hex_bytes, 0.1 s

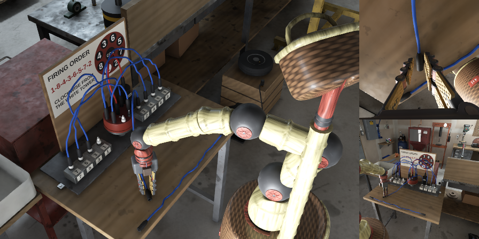R -132 1401 1031, 1 100 -6, 96 0 28, 25. Base. Camera 1440, 0 70 71, 100 0 0

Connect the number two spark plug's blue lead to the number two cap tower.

801802832800800800CEB800800800
